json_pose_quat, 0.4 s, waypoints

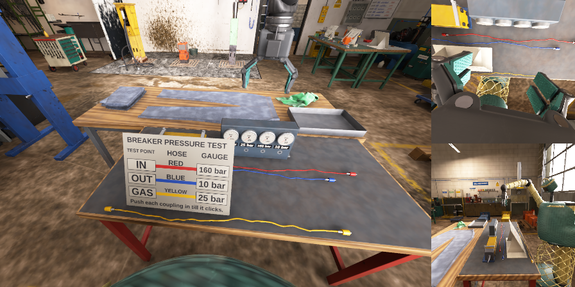R 635 43 432, 0 0 -100, 0 -100 0, 112. Base. Head 19 41. Camera 130 28 617, 72 25 -65, 33 -94 0
{"arm": {"position": [0.635, 0.043, 0.432], "rotation": [0.000, -1.000, 0.000, 0.000], "gripper": 0.112}, "base": [0.000, 0.000, 0.000], "head": [0.339, 0.708]}

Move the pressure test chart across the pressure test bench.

{"base": [-0.006, 0.000, 0.022]}
